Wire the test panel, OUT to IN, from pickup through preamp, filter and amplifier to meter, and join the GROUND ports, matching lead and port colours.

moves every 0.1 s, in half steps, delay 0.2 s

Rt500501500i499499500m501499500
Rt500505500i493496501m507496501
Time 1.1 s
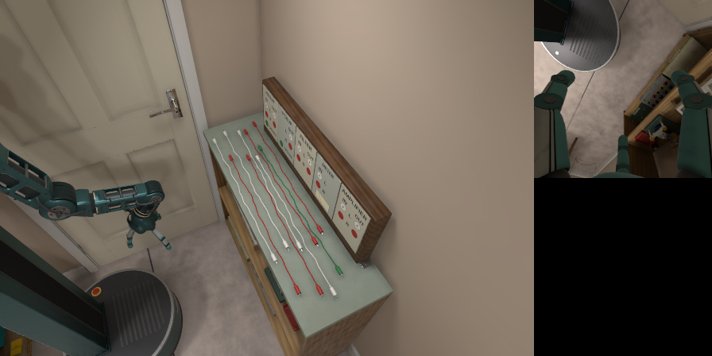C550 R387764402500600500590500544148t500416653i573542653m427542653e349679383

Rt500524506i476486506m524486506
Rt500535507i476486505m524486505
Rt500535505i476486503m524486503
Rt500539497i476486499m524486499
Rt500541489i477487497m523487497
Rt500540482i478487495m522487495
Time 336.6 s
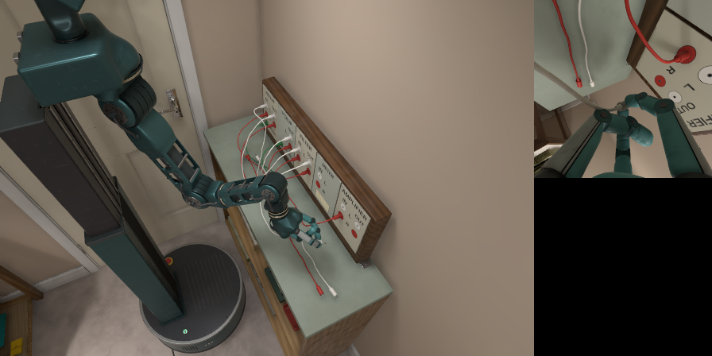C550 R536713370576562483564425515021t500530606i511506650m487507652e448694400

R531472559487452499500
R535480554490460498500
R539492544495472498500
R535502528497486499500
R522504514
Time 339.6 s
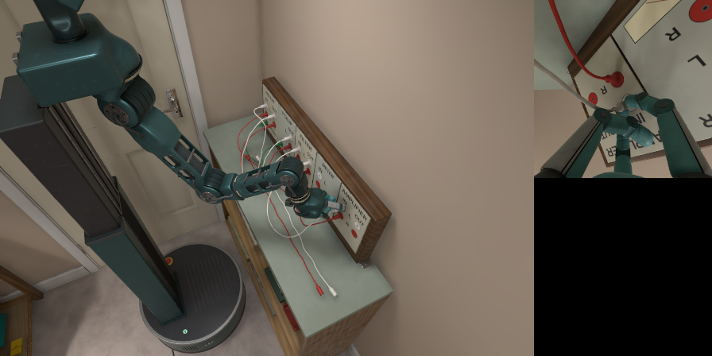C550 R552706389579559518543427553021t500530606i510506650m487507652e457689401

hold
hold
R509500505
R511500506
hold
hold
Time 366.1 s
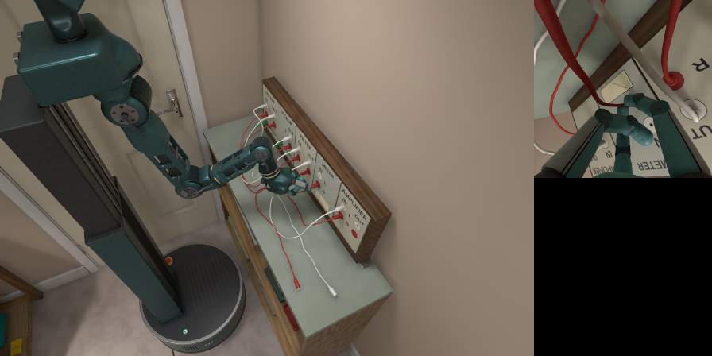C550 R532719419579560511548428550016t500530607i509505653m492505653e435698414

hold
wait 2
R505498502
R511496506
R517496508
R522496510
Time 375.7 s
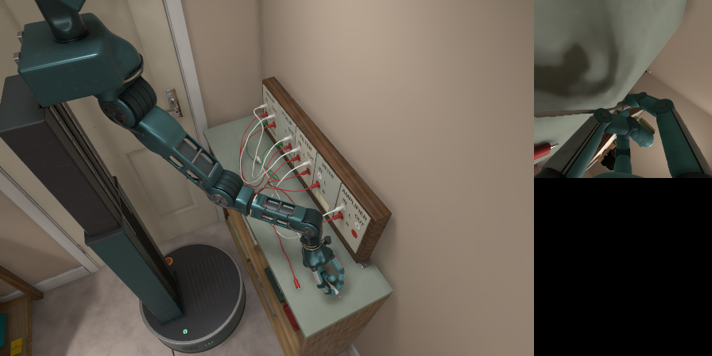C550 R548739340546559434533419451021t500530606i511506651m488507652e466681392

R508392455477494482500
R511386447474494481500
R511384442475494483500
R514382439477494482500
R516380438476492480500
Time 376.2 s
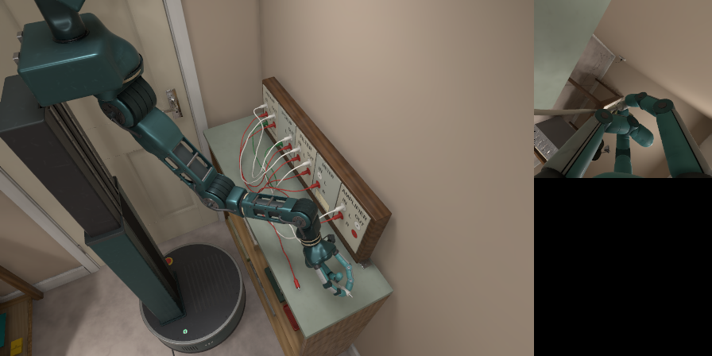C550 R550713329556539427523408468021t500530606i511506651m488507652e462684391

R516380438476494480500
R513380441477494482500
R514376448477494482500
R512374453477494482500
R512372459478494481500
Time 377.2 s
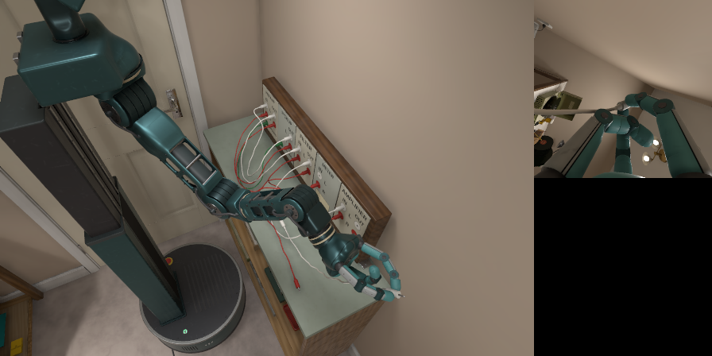C550 R557644304568487428491401509021t500530606i511506651m488507652e470671376

R505386491484498485500
R503400492487498486500
R504414494488500488500
R502426495489500490500
R503434497490500492500
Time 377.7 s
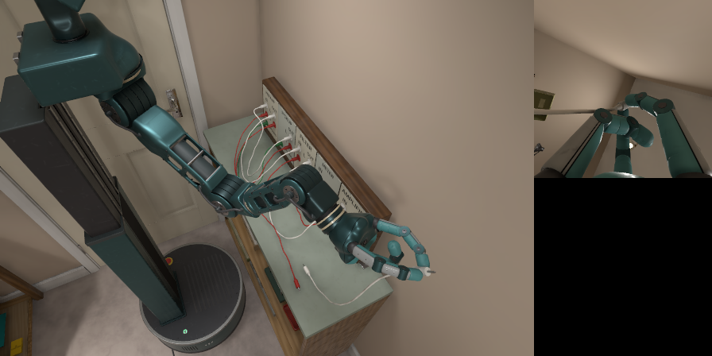C550 R558615301566470432479405522021t500530606i511506651m488507652e476661371

R501442497491500491500
R502446499491500491500
R502446499492500493500
R502452499493500494500
R501458497493500494500
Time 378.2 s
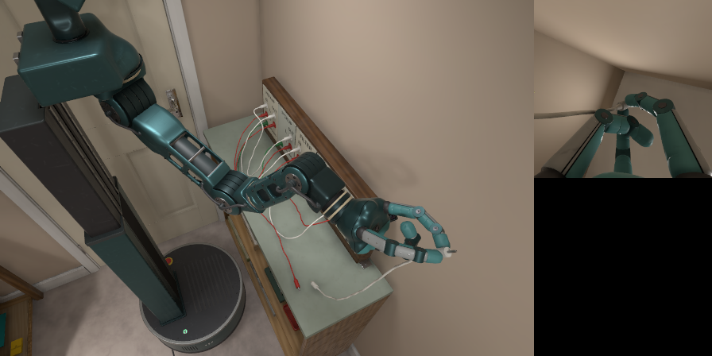C550 R559601301564460434472408529021t500530606i511506651m488507652e478656369

R501478497
R500490500
hold
hold
hold
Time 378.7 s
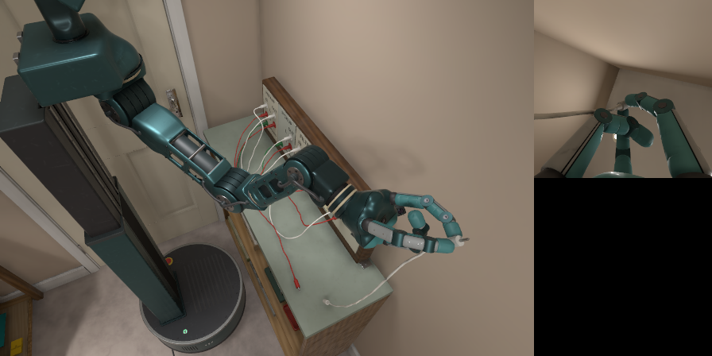C550 R559594300563456436470410532021t500530606i511506651m488507652e480651368

hold
R498500501
hold
hold
hold
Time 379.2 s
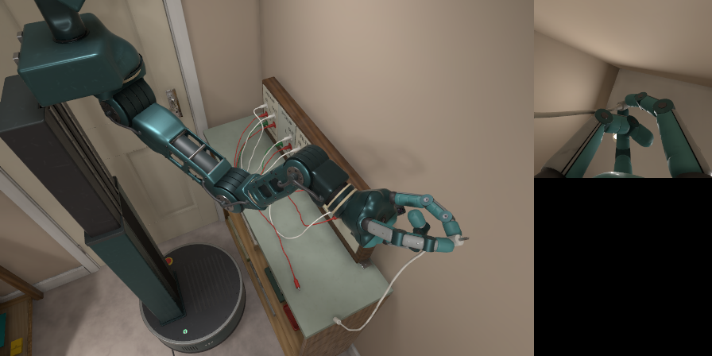C550 R559594300563456436470410532021t500530606i511506651m488507652e480652368

R500500504
R492500521499498498500
R482498543498496496500
R471496572495494494500
R460494597494494492500
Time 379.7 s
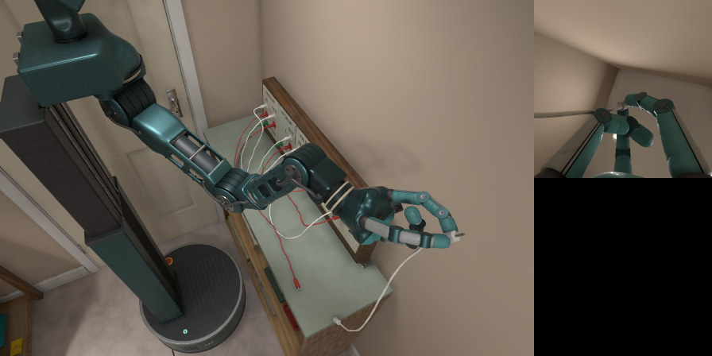C550 R557594304563455437468411532021t500530606i511506651m488507652e479654370

R452498618492494493500
R448502629492494493500
R448514633495494494500
R448524633
R450534632
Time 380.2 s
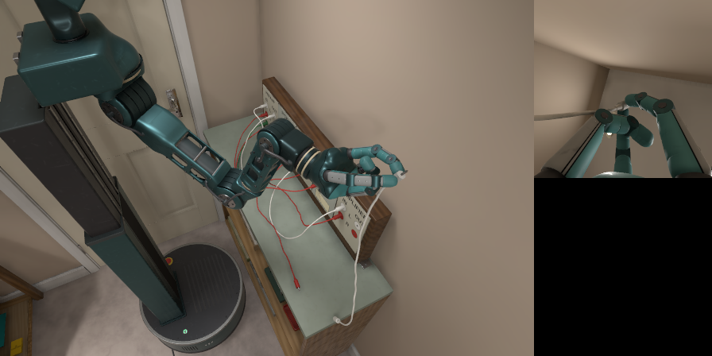C550 R546594334564448443461415534021t500530606i511506651m488507652e476669384

R449540630499500498500
R451548630
R451556625500500500500
R452564623502500504500
R454572617504500505500
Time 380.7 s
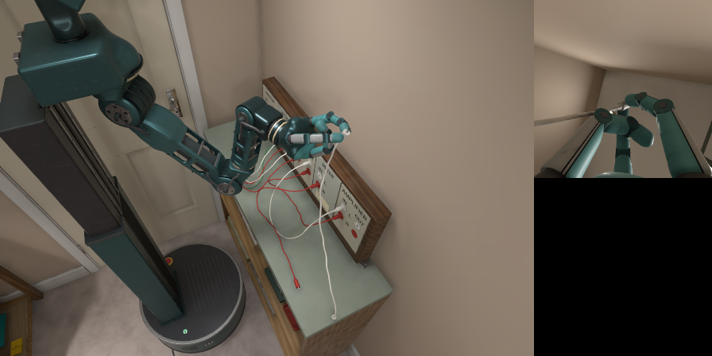C550 R533605367564448444460415534021t500530606i511506651m488507652e467683407

R457580614505500506500
R459588608505502506500
R462594605508502507500
R465598602509500509500
R472608594510500513500
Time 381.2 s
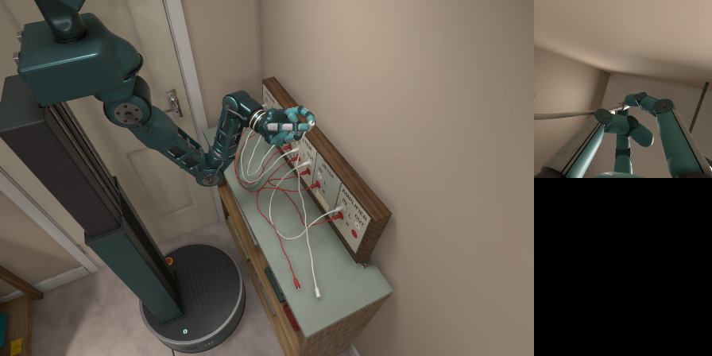C550 R522627395567454441466411530021t500530606i511506651m488507652e446694423

R480616582511500515500
R487624569510496522500
R492626556507490530500
R500624535500480539500
R507616516494472545500
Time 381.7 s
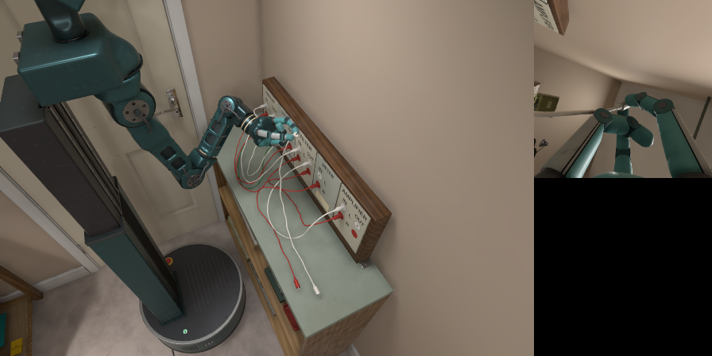C550 R517654414573468439478405523021t500530606i511506651m488507652e432698423

R511602500488466547500
R514590492486464548500
R516580491485464549500
R519572494485466549500
R520566495485466549500
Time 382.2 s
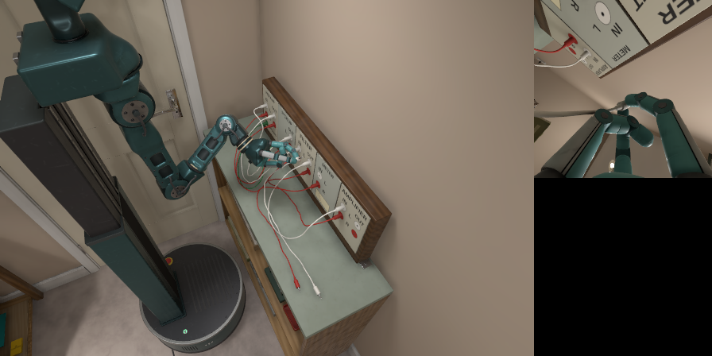C550 R520684417594501466512406531021t500530606i511506651m488507652e420701414

R521558497486466548500
R522550499484466547500
R524542500484466547500
R528538503487468543500
R531534506489472538500
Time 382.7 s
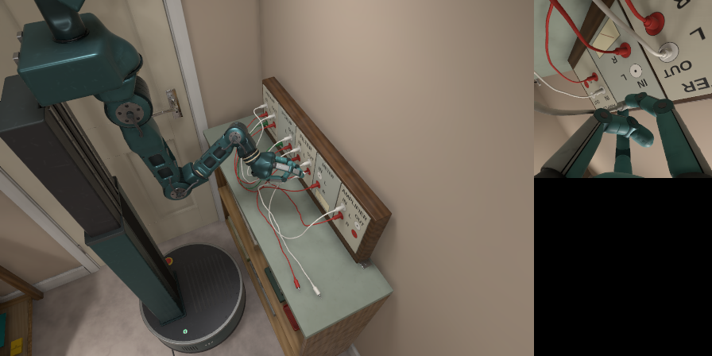C550 R525698417593534489535420549021t500530606i511506651m488507652e423700414

R534528511492482526500
R533520514494490516500
R522510510
hold
hold
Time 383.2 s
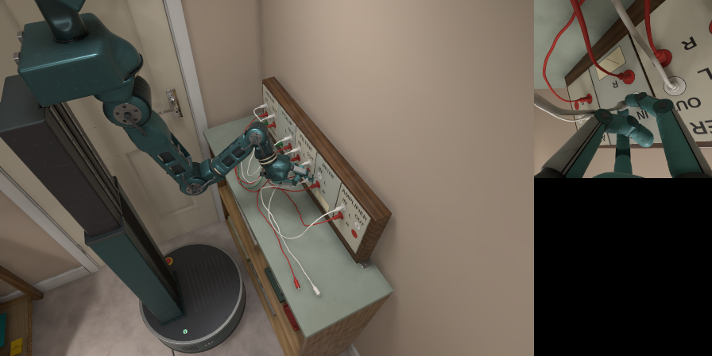C550 R533706420582557502544434562021t500530606i511506651m488507652e439697417

hold
hold
R505502502502494495500
R511504504504488489500
R511502504505490491500
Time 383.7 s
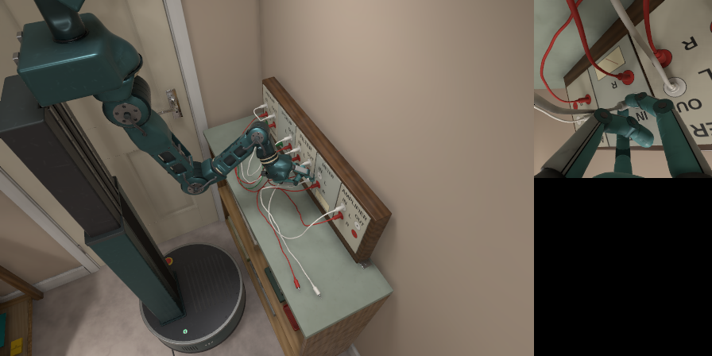C550 R533706420583556502543434562021t500530606i511506651m488507652e439697417

R511500504
R511500504
R509500505
R508500503
R506500504
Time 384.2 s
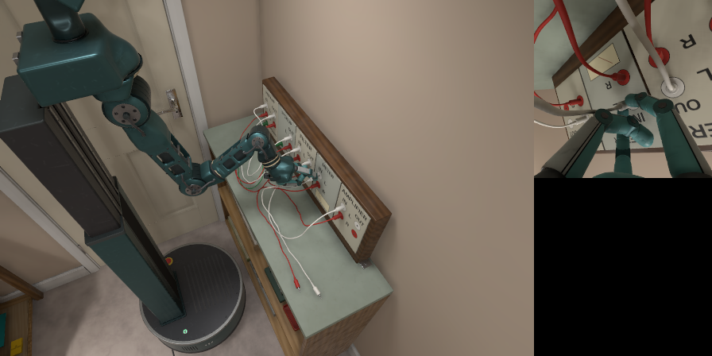C550 R536707421585552508537431562021t500530606i511506651m488507652e437698416

R506500504
hold
hold
hold
R508500503
R511500504
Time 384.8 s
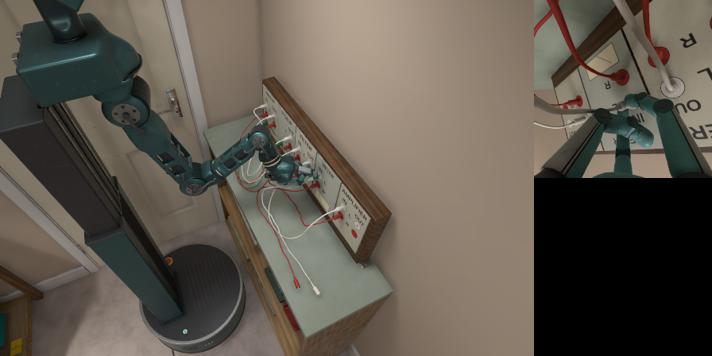C550 R536707421585552508537431562021t500530606i511506651m488507652e438697416

R513500505
R511500506
hold
R506500504
hold
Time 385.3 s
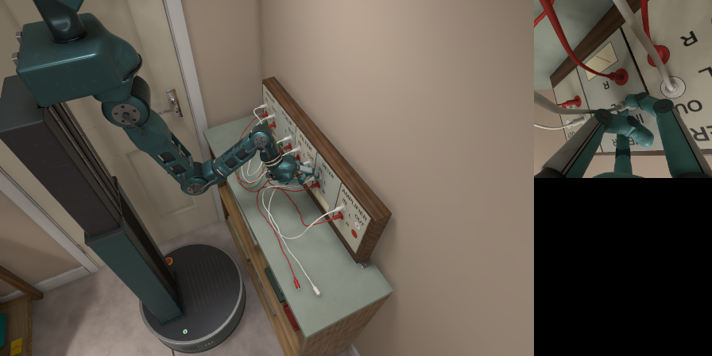C550 R537707422585552508537431562020t500530606i511506651m488507652e439697416

hold
hold
R509500505
R511500506
R514500507
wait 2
R509502505
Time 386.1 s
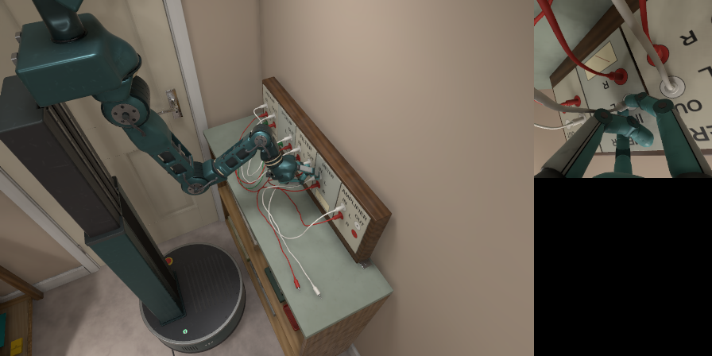C550 R537706422585552508537431562020t500530606i510506651m488507652e440697416

R505502502
hold
R505502502
hold
hold
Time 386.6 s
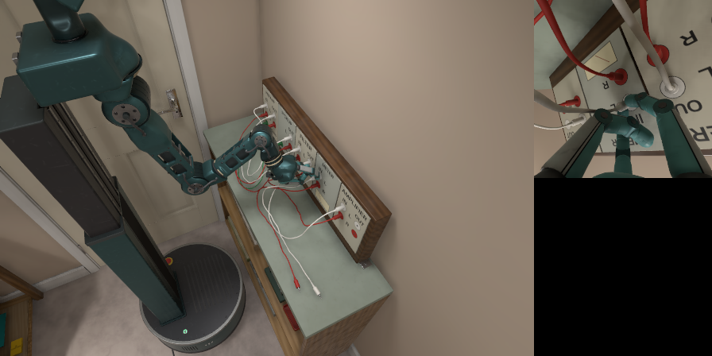C550 R537706422585552508537431562020t500530606i510506651m488507652e439697416

Rt500500501i509505499m492505500
Rm490506499
Ri509505498m491505498
Rt500500499i508505500m495503500
Ri502501502m501499501
Rt500499499i498499503m503498502
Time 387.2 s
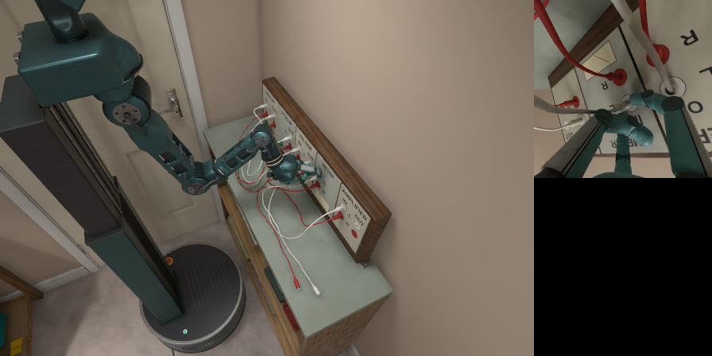C550 R538707422585552508537431562034t500530606i520511649m479512650e440697416

Ri496498503m504498502
R500500500t500500501
hold
hold
hold
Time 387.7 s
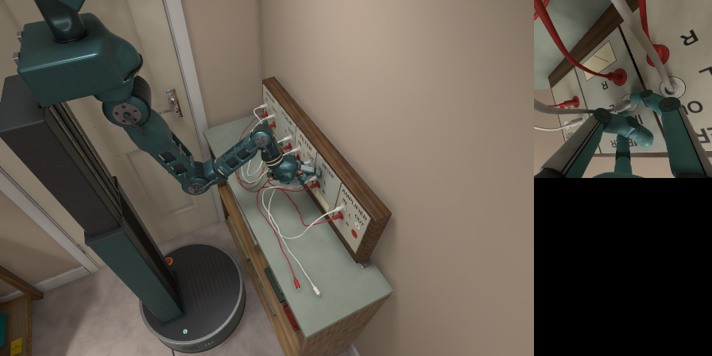C550 R538707422585552508537431562030t500530606i517510652m483510653e440697416

hold
R487500495499502503500
R475502487498506505500
R469502485496506506500
R472500486497506503500
R483500492499504503500
hold
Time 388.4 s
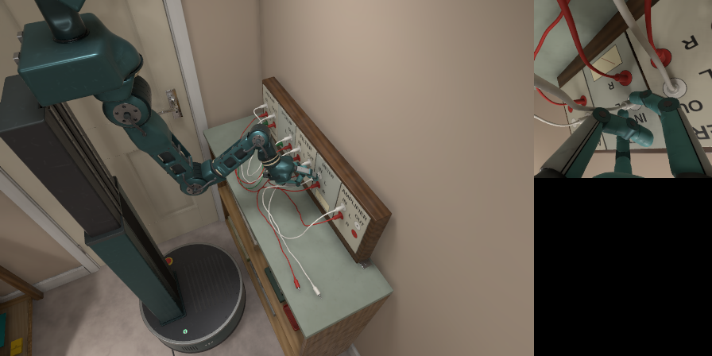C550 R533707420583555504541433562030t500530606i517510652m483510653e437698416

hold
hold
Ri487493498m513492497
hold
hold
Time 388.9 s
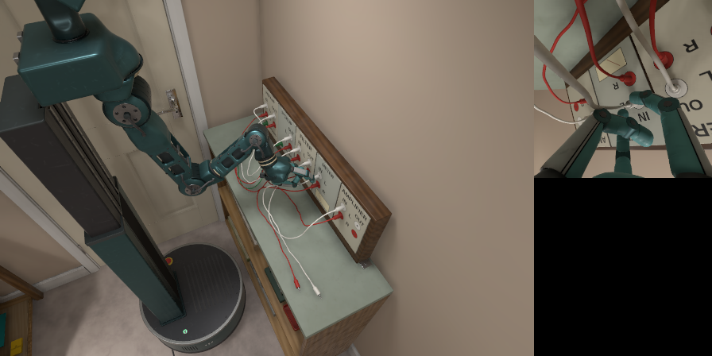C550 R532707419583556503542433561029t500530606i517510652m483510653e437698416

Ri492495497m508496497
Ri488493494m512493495
Ri484491490m516491492
Ri482489488m517490491
Ri481489486m519489487
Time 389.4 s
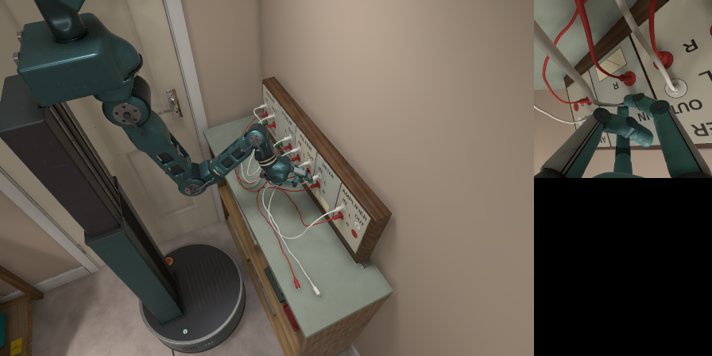C550 R532707419583556503542433561016t500530606i509505653m492505653e437698416

Rt500500499m520489486
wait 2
R503498503
R510496507
R515496509
R522496510
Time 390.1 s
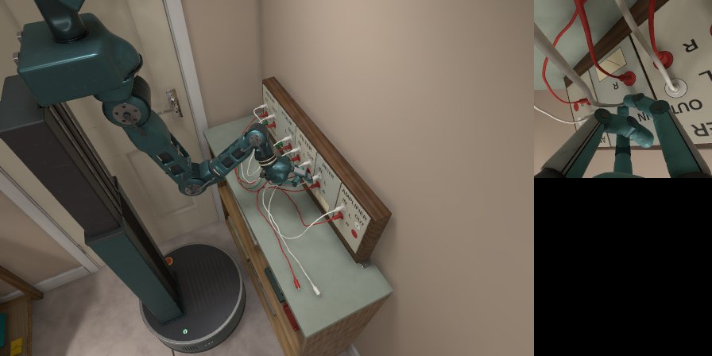C550 R532707419583556503543434561015t500530605i508505652m492505652e437698416

R527496512
R531496515t500500501i494497497m505497497
R529498515i490494495m508495495
Rt500500499i487492493m512493493
R516500506i484491491m515491491
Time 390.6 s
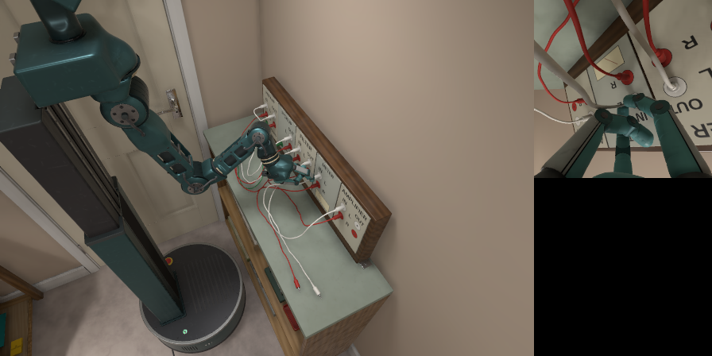C550 R534706420582557502544434561016t500530606i508505651m492505651e440697417

R510500502m517490490
R504502500i483490490
R500502500
hold
hold
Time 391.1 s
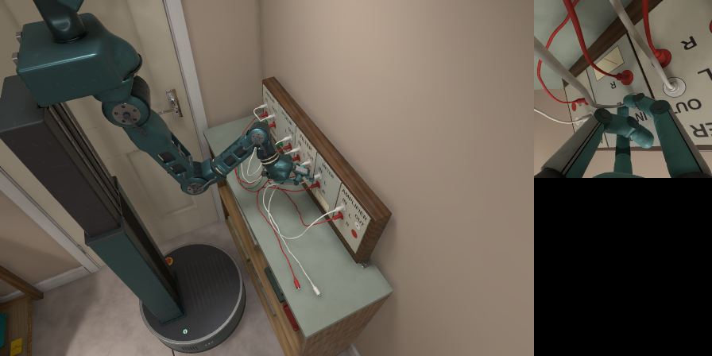C550 R533706420583556503543434561016t500530605i508505652m492505652e439697417

hold
Rt500500502i507504500m494504500
Ri510506499m490506499
Rt500499500
R502500499m493504500
Rt500500499i499500501m500500501
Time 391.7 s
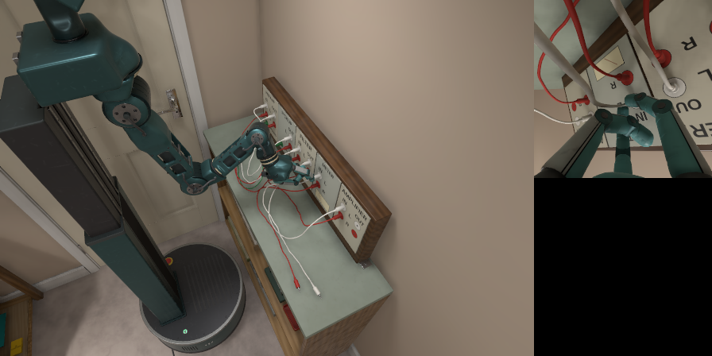C550 R533706420583556503542433561021t500530606i512507651m488507651e438697416

Ri497498501m503498501
hold
Rt500500501
hold
Rt500500501
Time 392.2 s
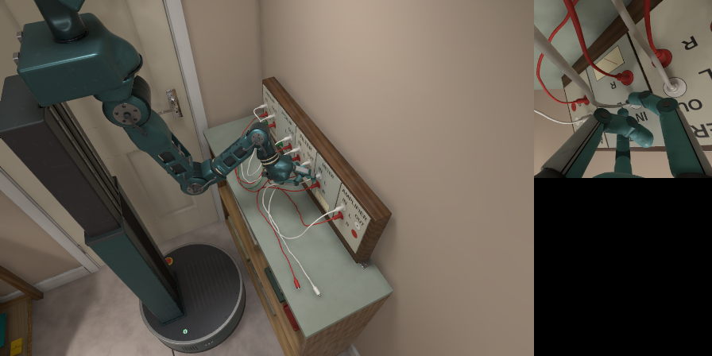C550 R533706420583555503542433561026t500529605i515509652m485509652e438697416

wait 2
R487486501499500498500
R475472498500500496500
R469464475503508492500
R472468442508520488500
R483482409514532487500
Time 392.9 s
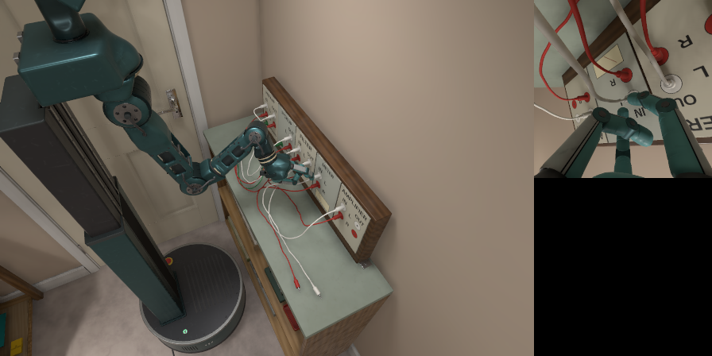C550 R530703420584554503541433561025t500530606i514508652m486508652e436698416

R497496385517542490500
R504502373519548494500
R506504372521550493500
R503504376521550493500
R502508378521552493500
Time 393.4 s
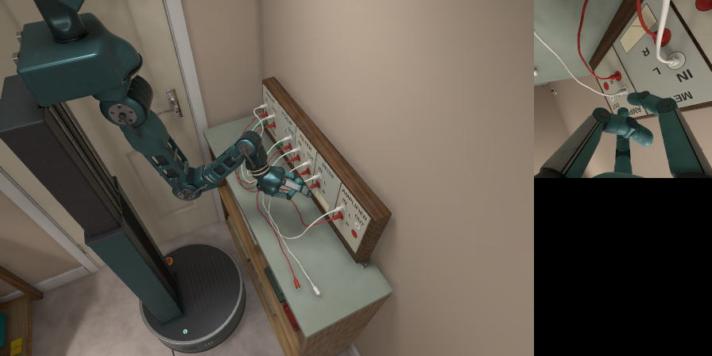C550 R528700393586547481551422536025t500529606i514508652m486508652e435698410

R499522391524552496500
R494544404528552498500
R485572423531554506500
R479596439533554509500
R474610448529554507500
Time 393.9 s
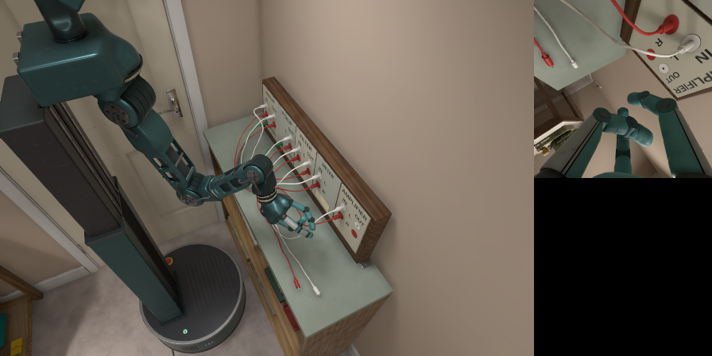C550 R527705366575550457555416497025t500529606i514508652m486508652e440697404

R474612452523552498500
R476604461517544494500
R482592469512532492500
R489570481506518495500
R494548492501508497500
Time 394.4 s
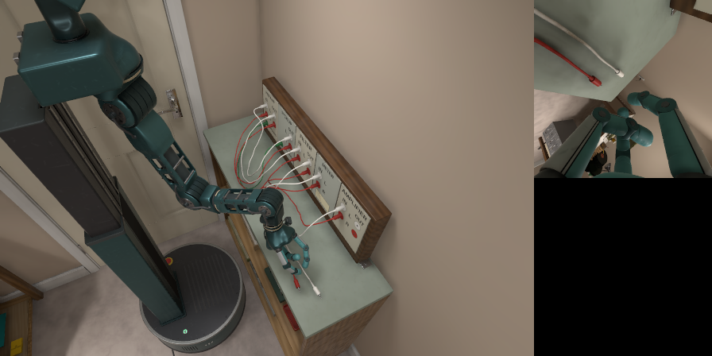C550 R521734351549564441543423453025t500529606i514508652m486508652e440697401

R499524498500502500500
hold
hold
hold
hold
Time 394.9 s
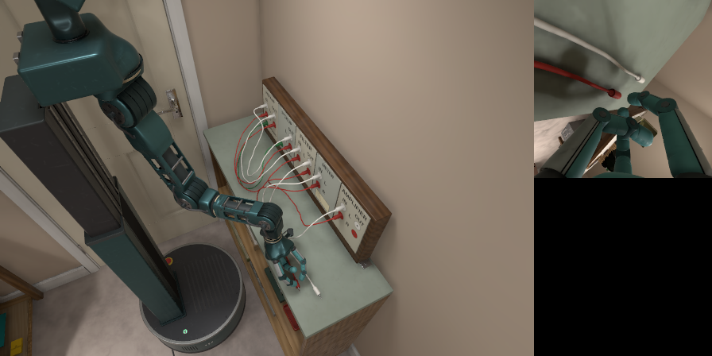C550 R520743349546564439539423449025t500530606i514508652m486508652e439697401

hold
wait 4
R496516500499500498500
R492532497497500497500
R489530494
R488518492
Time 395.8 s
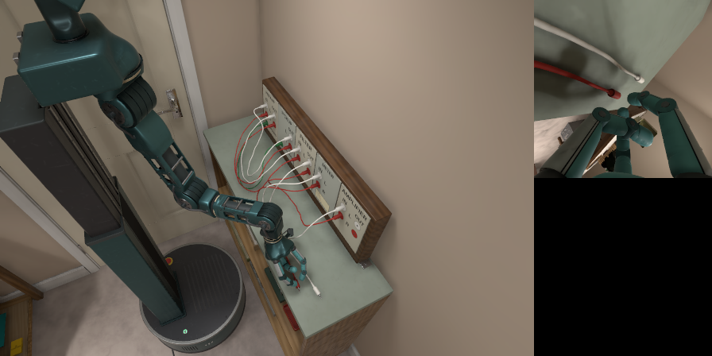C550 R519744349547564439539423449025t500529606i514508652m486508652e439697401

R490514493
R494516496i499499500
R495520498i496498500
R496522500i492496499
R495520498i488493497
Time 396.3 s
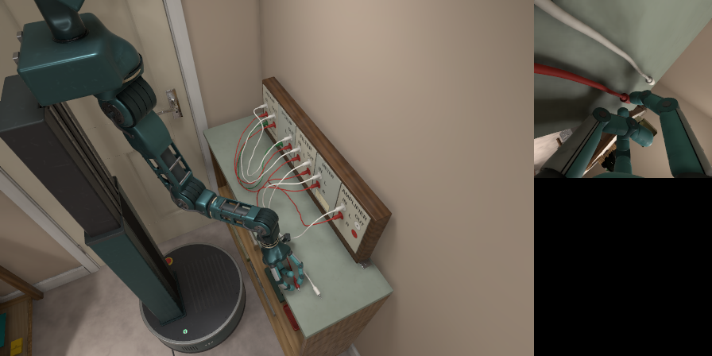C550 R518749347548562438538422451027t500530606i517510653m486508652e436697401

R496516500i489494496m500500501
Ri487493495m501500502
Ri486492493m501499502
Ri485492491
Ri484491492m511494497
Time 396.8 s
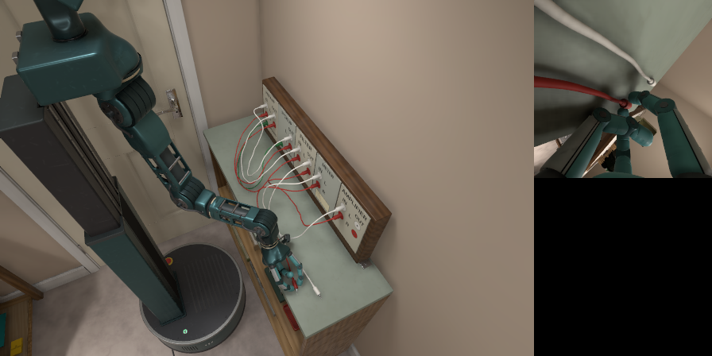C550 R518749347549561438537421451026t500529606i515509654m486508652e436698401

Ri480489487m520489487
Ri481489487
Ri481489487
Rm518490489
hold
